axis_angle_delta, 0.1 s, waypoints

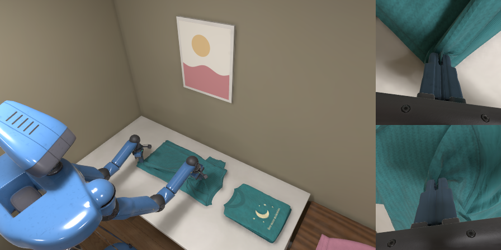R 705 -265 896, 28 0 -96, -96 1 -28, 4. L 616 217 857, 4 0 -100, -81 -59 -3, 4. Base. Camera -164 -958 2286, 58 50 -64, 60 -79 -8

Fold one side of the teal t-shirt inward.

right position: -4.0 1.0 3.5; rotation: -0.05 -0.99 0.13 2.4; gripper: 0.0
left position: -2.0 -0.2 1.1; rotation: 0.06 -0.18 -0.98 13.0; gripper: 0.0
base: 0.0 0.0 0.0
